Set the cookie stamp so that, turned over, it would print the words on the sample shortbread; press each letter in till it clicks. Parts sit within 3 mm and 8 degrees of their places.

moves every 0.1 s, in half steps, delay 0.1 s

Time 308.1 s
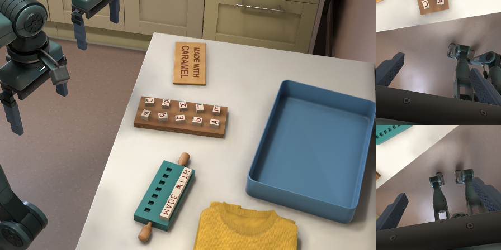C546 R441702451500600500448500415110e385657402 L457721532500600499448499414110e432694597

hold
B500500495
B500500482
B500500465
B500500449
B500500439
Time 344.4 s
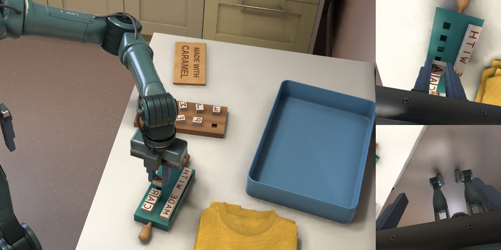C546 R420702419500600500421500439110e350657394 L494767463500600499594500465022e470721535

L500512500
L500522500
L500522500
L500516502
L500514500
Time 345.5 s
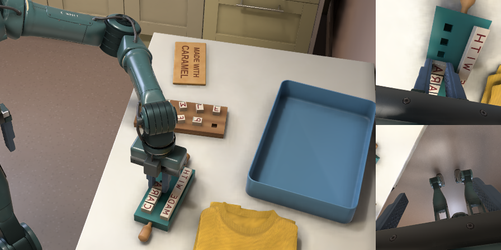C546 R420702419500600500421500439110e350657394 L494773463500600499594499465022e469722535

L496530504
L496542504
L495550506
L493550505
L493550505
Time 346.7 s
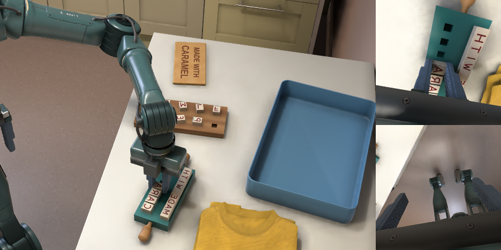C546 R420702419500600500421500439110e350658394 L494773463501600498594499465022e469723535

hold
hold
L500500500502500502500
L500500500502500502512
hold
hold
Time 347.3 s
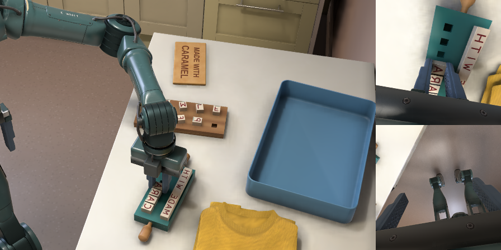C546 R420702419500600500421500439110e350657394 L494773463500600498594499465022e469723535

hold
L498496500
L498480500
L500464504500502500500
L505460515500506500500
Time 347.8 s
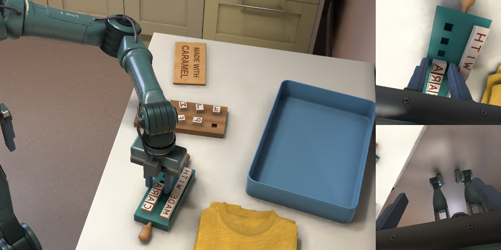C546 R420702419500600500421500439110e350657394 L494772463499600499594500465034e470722535

L507466533500514500500
L512476560500528500500
L518484584500538500500
L522492605500546500500
L523496615500552500500
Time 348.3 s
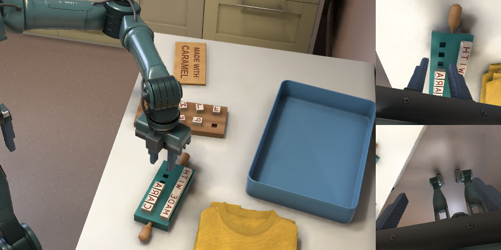C546 R420702419500600500421500439110e350657394 L496764475500600499586500448034e469713545

L524498619500556500500
L524498619500556500500
L524500619500554500500
L524502619500554500500
L523508613500552500500
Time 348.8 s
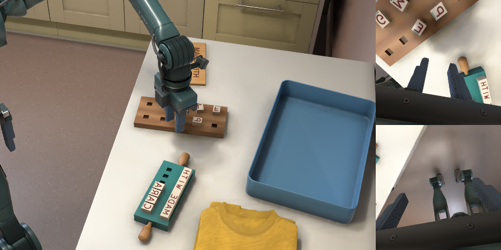C546 R420702419500600500421500439110e350657394 L503764506500600499552499414034e460685564

L520512601502548500500
L514518578502536500500
L509520551500524500500
L506516525500512500500
L503506510
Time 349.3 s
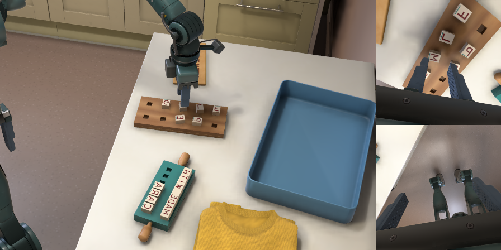C546 R420702419500600500421500439110e350657394 L507767529500600499518499402034e454674567

hold
hold
L498520498500504500500
L498538498500506500500
L500540500
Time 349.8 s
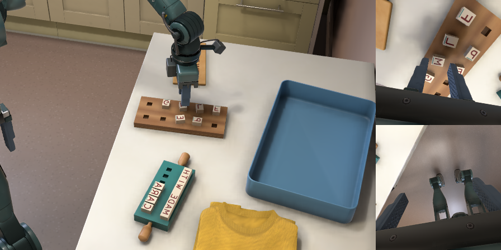C546 R420702419500600500421500439110e350657394 L508769530500600499515499401034e455675567

L500526500500502500500
L500514500
hold
hold
L500498500500500500478
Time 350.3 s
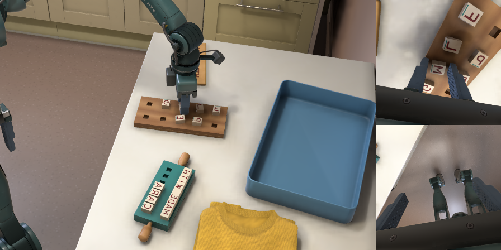C546 R420702419500600500421500439110e350657394 L507776530500600499513499401034e457678567

hold
hold
hold
hold
hold
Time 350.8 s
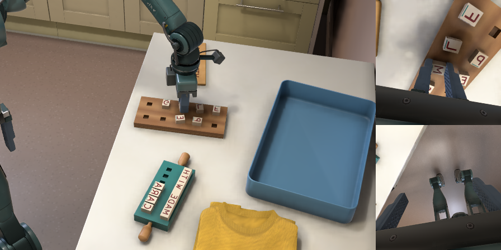C546 R420702419500600500421500439110e350657394 L507775530500600499513499401022e457678567

L500480500500510500500
L498458498500516500500
L497450488500506500500
L495456471500488500500
L492466445500470500500
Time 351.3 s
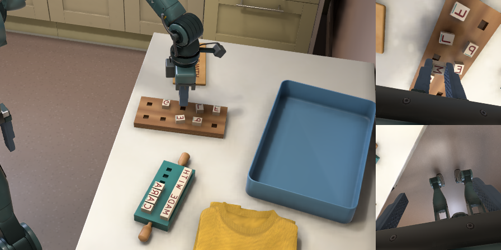C546 R420702419500600500421500439110e350657394 L507767528500600499508499400022e455675567

L486476422500458500500
L482488402500448500500
L481496392500442500500
L481498390500440500500
L481500390500438500500
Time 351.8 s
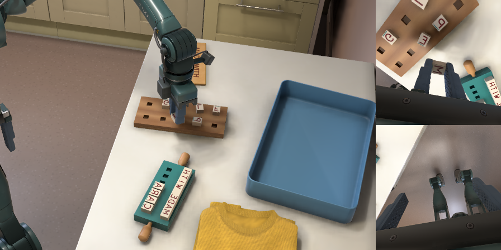C546 R420702419500600500421500439110e350657394 L503763505500600499549500413022e460682564

L481502390498438500500
L481506390498438500500e529620429
L480510395500442500500
L481512406500450500500
L485518428500462500500
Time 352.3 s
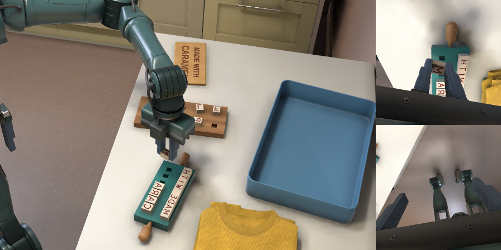C546 R420702419500600500421500439110e350657394 L498764477500600499587500450022e468713549

L491522453500474500500
L494516475500486500500
hold
hold
hold
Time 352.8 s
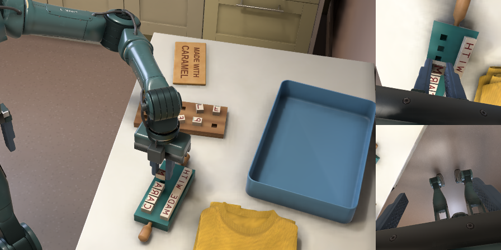C546 R420702419500600500421500439110e350657394 L496767468500600499594500465022e469721538

hold
L502514502
L502524502
L500524502
L500516500
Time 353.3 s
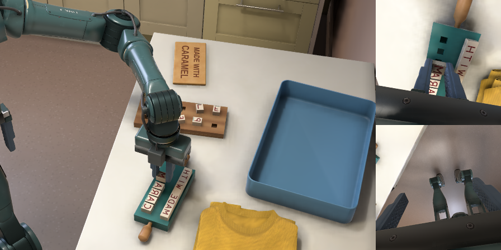C546 R420702419500600500421500439110e350657394 L496770468500600499594500465022e469721538

L500514500
L500514502
hold
hold
L498518502
L498530504
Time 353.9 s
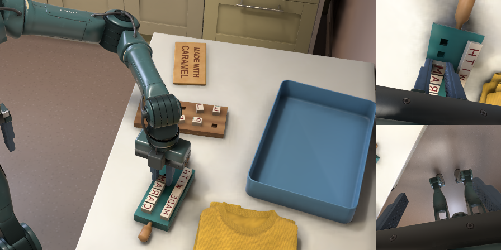C546 R420702419500600500421500439110e350657394 L496773468500600499594500465022e469722539

L496540504
L495548506
L495550506
L495548506504500504500
hold
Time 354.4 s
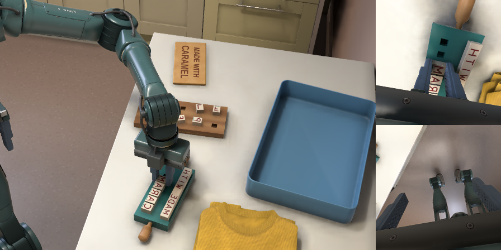C546 R419702419501600500421501439110e350657394 L496773468501600497594498465022e468722539

hold
L498530504
L498514502
L500506502
L500500500
hold
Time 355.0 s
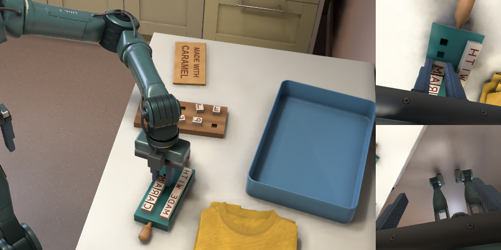C546 R420702419500600500421500439110e350658394 L496773468500600498593499464022e469722539

hold
L500500500502498502512
hold
hold
hold
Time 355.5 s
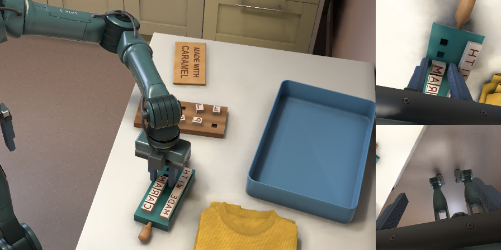C546 R420702419500600500421500439110e350657394 L496773468500600499594500466034e469722538

L500496500
L500480500
L500464504
L503462514500496500500
L505468531500492500500
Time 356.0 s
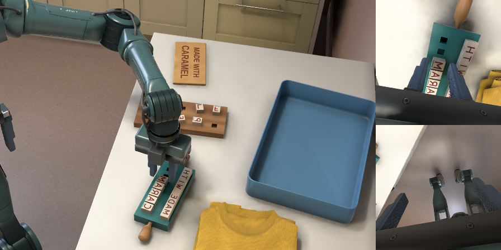C546 R420702419500600500421500439110e350657394 L496768469499600499594500466034e469721539

L510478555500484500500
L514484580500478500500
L516492598500472500500
L519496606500470500500
L521500609500468500500
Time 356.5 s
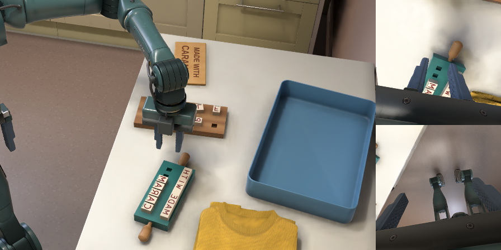C546 R420702419500600500421500439110e350657394 L499764488500600499599500484034e467708553

L519502608500468500500
L520506605500470500500
L518510596500472500500
L515516574500478500500
L509520549500486500500
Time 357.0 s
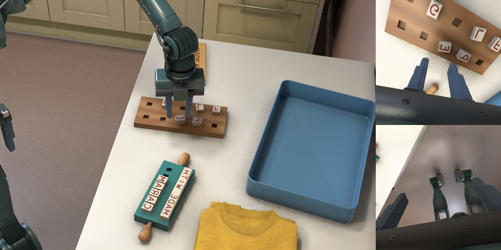C546 R420702419500600500421500439110e350657394 L504766515500600499599500512034e459678564

L504516524
hold
hold
hold
L500520500500504500500
L500538500500506500500
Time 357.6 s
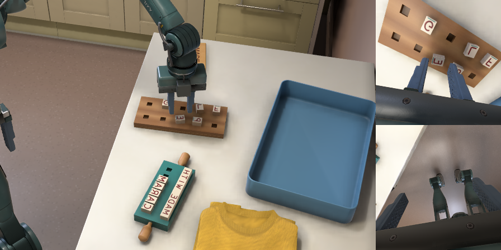C546 R420702419500600500421500439110e350657394 L505768519500600499599500516034e458676564

L500540500500506500500
L500528498
L500514498
L500504500
hold
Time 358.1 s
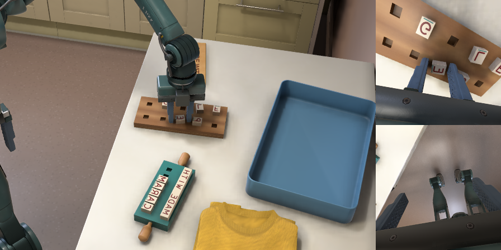C546 R420702419500600500421500439110e350657394 L505776519500600499599500512034e460680564

L500500500500500500478
L500500500
hold
hold
hold
